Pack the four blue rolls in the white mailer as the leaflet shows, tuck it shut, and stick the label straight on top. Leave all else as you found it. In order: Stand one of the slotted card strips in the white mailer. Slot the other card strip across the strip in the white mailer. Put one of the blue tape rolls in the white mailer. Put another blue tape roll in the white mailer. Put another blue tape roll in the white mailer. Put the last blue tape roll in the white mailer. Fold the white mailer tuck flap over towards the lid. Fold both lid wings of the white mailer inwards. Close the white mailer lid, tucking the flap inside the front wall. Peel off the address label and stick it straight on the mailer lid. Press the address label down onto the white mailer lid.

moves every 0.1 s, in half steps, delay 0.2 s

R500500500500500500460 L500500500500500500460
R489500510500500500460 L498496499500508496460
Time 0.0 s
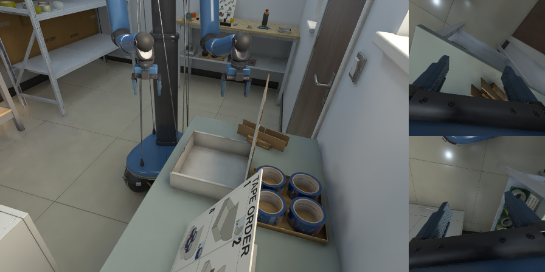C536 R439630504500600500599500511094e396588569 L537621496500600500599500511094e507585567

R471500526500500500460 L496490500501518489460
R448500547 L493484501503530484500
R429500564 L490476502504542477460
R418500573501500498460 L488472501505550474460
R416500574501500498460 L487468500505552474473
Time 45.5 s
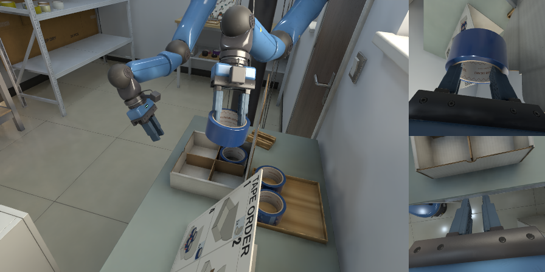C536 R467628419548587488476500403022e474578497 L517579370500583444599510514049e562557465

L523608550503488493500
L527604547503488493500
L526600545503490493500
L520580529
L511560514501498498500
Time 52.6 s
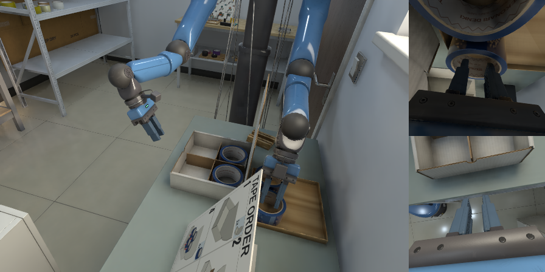C536 R467627418548587488476500403022e474578497 L554640363479585452592500460030e590578467

hold
L500498500498500499522
hold
hold
hold
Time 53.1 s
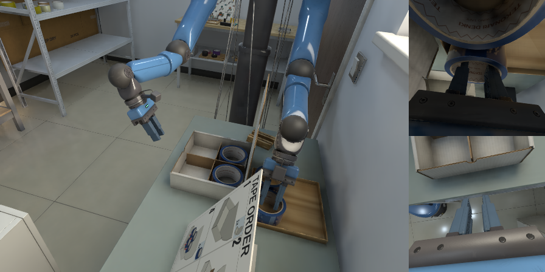C536 R467627419548587488476500403022e474578497 L554641363479585451592500460030e590579467

hold
hold
L500494500
L500470500
L500442500
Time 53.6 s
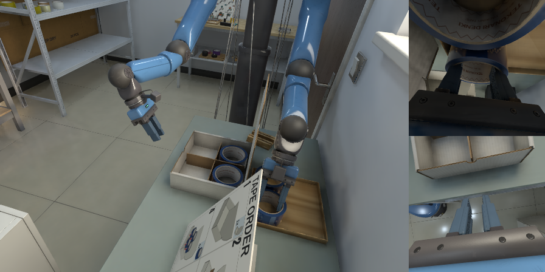C536 R467627418548587488476500403022e474578497 L554641363479585451592499460048e590579467

L501418498499500502500
L500402496498502504500
L500390487497502507500
L499382478496502509500
L497380472493502510500
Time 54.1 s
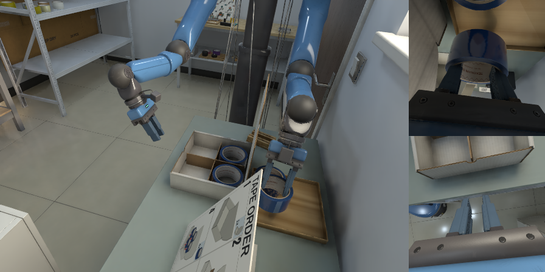C536 R467627419548587488476500403022e474578497 L554622362477584451591501459048e590580468

L493380473493502510500
L487380476493502510500
L479380477491502509500
L464384482492502507500
L449392488493500506500
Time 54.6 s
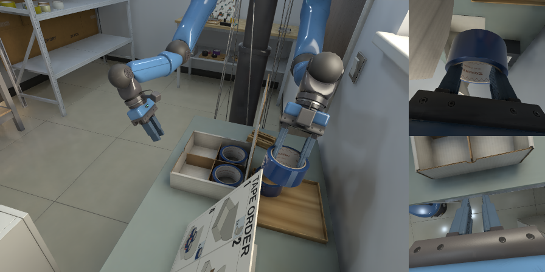C536 R467627418548587488476500403022e474578497 L552589355469578446590507458048e590571461

L427412502492498503500
L410436518493498501500
L402468541495498496500
L404498557496498494500
L411528569499502493500
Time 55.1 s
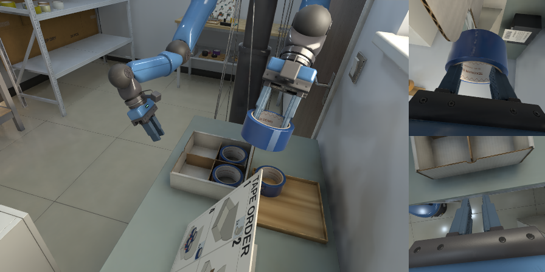C536 R467627418548587488476500403022e474578497 L533566356467574441590507458048e581559456

L427550574501504492500
L442566575501504492500
L451578574503506493500
L458590569506508492500
L463596562508508493500
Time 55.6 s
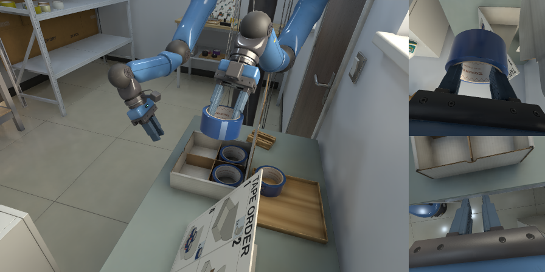C536 R467627418548587488476500403022e474578497 L512578375471576442590500456048e569568467

L466602555509510495500
L470606550511510496500
L471606544511510496500
L474600539511510496500
L484582526
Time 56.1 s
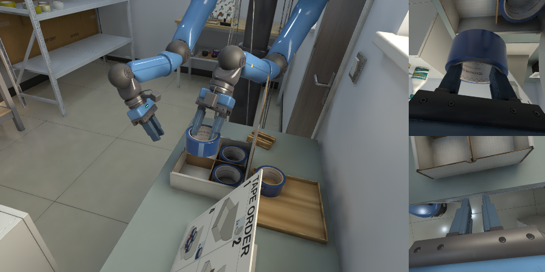C536 R467627418548587488476500403022e474578497 L502606390471582451586499448048e568578479

L492558512503502499500
L498530505
hold
hold
L502498501
